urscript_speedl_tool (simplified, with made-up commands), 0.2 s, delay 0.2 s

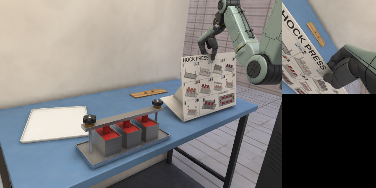R 361 156 1057, 39 91 13, -61 15 78, 0, tips 20 46 147, 29 62 149, 10 62 148, -13 52 67. Base. Camera 448, 2 33 94, 100 -6 0

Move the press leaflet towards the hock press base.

speedl(in_tool([0.010, 0.119, 0.015, 0.00, 0.00, 0.00]), a=5)
rq_move(254)
set_thumb([0.000, 0.000, 0.000])
set_index([0.000, 0.000, 0.000])
set_middle([0.000, 0.000, 0.000])
set_ring([0.000, 0.000, 0.000])
set_base([0.000, 0.000, 0.00])
